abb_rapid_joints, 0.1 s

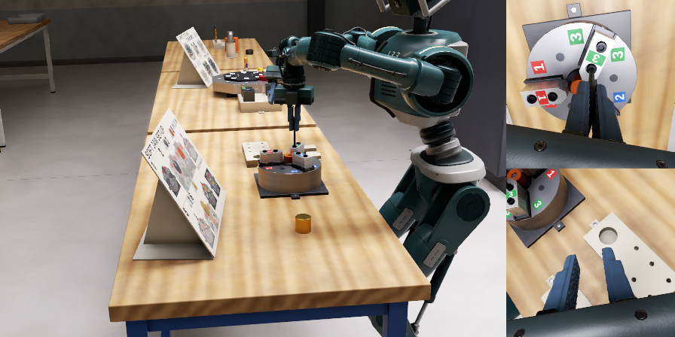R joints 103 91 -101 119 -66 60 -37, 402 -302 199, 31 55 -77, 86 -50 -1, 26. L joints 108 5 -103 96 107 -78 -24, 381 -53 174, 0 0 -100, -94 35 0, 6. Torso joints 373. Base. Camera 671 1836 692, -8 -94 -32, -100 9 -2
T_ROB_R: MoveAbsJ [103.3,91.4,-100.6,119.3,-65.9,59.9,-37.3], vmax, fine, tool0;
T_ROB_R: g_MoveTo 26.0;
T_ROB_L: MoveAbsJ [108.4,5.4,-103.0,96.3,107.5,-77.6,-23.7], vmax, fine, tool0;
T_ROB_L: g_MoveTo 5.6;
Set_torso [372.9];
Set_base [0.0,0.0,0.0];

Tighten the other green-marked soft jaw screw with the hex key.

T_ROB_R: MoveAbsJ [103.2,91.4,-100.7,119.3,-66.0,59.9,-37.4], vmax, fine, tool0;
T_ROB_L: MoveAbsJ [106.1,5.7,-100.8,95.6,105.7,-79.7,-50.2], vmax, fine, tool0;
T_ROB_L: g_MoveTo 0.0;
Set_base [-0.1,0.1,0.0];
